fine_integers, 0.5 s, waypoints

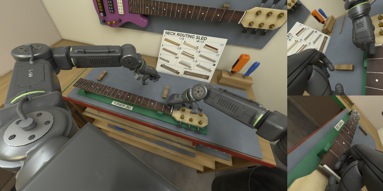R 478 94 72, 3 -1 -100, -23 97 -2, 8, tips 14 24 91, 15 54 92, 6 36 63, -8 34 56, -18 33 50. L 483 241 185, 0 -1 -100, -82 57 0, 18, tips 14 -18 90, 14 -61 91, 6 -37 62, -9 -34 55, -18 -33 50. Base. Head 33 52. Camera 117 43 616, 51 34 -79, 55 -84 0
47786,9410,7197,-3601,30890,-201,822,1426,2419,9064,1452,5391,9204,558,3611,6265,-809,3400,5552,-1797,3276,5014,48347,24098,18458,14566,-27801,68,1821,1424,-1801,9026,1379,-6077,9137,568,-3687,6199,-851,-3375,5529,-1819,-3323,4971,0,0,0,5826,9092

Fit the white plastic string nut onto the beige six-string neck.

47845,9666,6545,-3737,31210,33,0,1433,2896,9061,1544,4432,9187,558,3622,6194,-812,3407,5513,-1768,3289,4986,48350,24085,18444,14566,-27800,73,1835,1426,-1796,9027,1363,-6097,9128,569,-3688,6208,-856,-3386,5517,-1797,-3325,4983,-1,-1,-2,5816,9087
